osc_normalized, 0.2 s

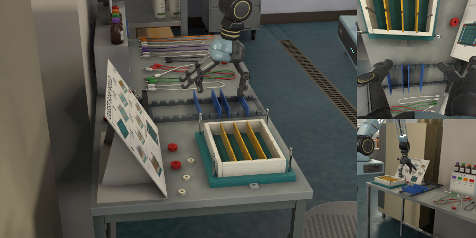R 592 180 1032, 15 3 -99, 97 20 15, 115, tips 0 -73 176, 30 124 157, 0 65 178, -30 124 157. Base. Camera 571 1829 1736, 9 -89 -44, -100 -9 -2

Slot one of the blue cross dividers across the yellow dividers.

[0.184, -0.276, -0.039, 0.000, 0.000, 0.000, -0.28, 0.000, 0.032, -0.005, 0.000, 0.000, 0.000, 0.000, -0.046, 0.001, 0.000, 0.000, 0.000, 0.000, 0.000, 0.000]
